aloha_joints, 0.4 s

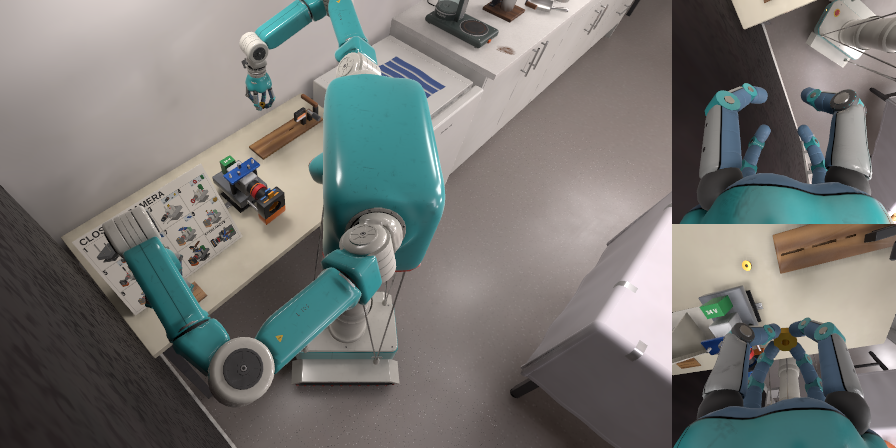R joints 43 99 -59 119 92 -70 -135, 336 -464 1102, 0 0 -100, -98 21 0, 18, tips 0 -14 122, 17 0 122, 0 18 122, -15 0 123. L joints 75 68 -52 104 -82 104 -54, 441 300 1261, 0 0 -100, -29 -96 0, 53, tips 0 33 123, 33 0 123, 0 -33 123, -33 0 123. Torso joints 640. Base. Camera 137 676 2064, -4 -56 -83, -100 1 4
[1.305, 1.184, -0.908, 1.818, -1.433, 1.817, -0.937, 0.42, 0.000, 0.033, 0.123, 0.033, 0.000, 0.123, 0.000, -0.033, 0.123, -0.033, 0.000, 0.123, 0.759, 1.727, -1.036, 2.073, 1.599, -1.214, -2.358, 0.15, 0.000, -0.014, 0.122, 0.017, 0.000, 0.122, 0.000, 0.018, 0.122, -0.015, 0.000, 0.123, 0.640, 0.000, 0.000, 0.000]

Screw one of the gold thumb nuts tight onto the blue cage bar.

[1.305, 1.184, -0.909, 1.817, -1.433, 1.817, -0.937, 0.42, 0.000, 0.033, 0.123, 0.032, 0.000, 0.123, 0.000, -0.033, 0.123, -0.033, 0.000, 0.123, 0.813, 1.473, -1.054, 2.133, 1.430, -1.322, -2.322, 0.03, 0.000, 0.000, 0.114, -0.005, 0.000, 0.110, 0.000, -0.004, 0.110, 0.007, 0.000, 0.109, 0.640, 0.000, 0.000, -0.001]
